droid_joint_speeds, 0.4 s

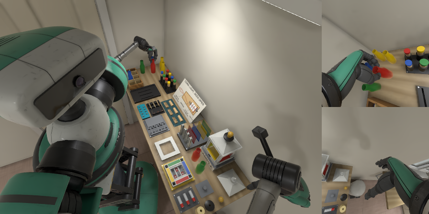R joints 113 40 -103 93 -104 68 -123, 577 -132 384, 0 0 -100, 100 0 0, 96, tips 15 -12 123, 21 106 124, 4 106 125, -13 107 122, -28 104 102. L joints -34 45 67 75 50 -61 0, 163 804 159, 0 0 -100, -58 -82 0, 18, tips 15 -29 124, 24 -61 125, 7 -63 125, -10 -40 63, -21 -39 57. Torso joints 362. Base. Camera 254 -248 894, -1 62 -78, 100 3 1

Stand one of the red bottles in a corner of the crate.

[0.00, 0.00, 0.00, -0.01, 0.00, 0.00, 0.00, 0.00, 0.000, 0.000, 0.000, 0.000, 0.000, 0.000, 0.000, 0.000, 0.000, 0.000, 0.000, 0.000, 0.000, 0.000, 0.000, -0.32, -0.28, 0.59, 0.27, 0.22, -0.29, -0.33, 0.97, 0.001, -0.012, -0.004, -0.002, 0.006, -0.002, -0.002, 0.004, -0.002, 0.000, 0.000, -0.011, -0.001, 0.000, -0.006, -0.001, 0.000, 0.000, 0.000]
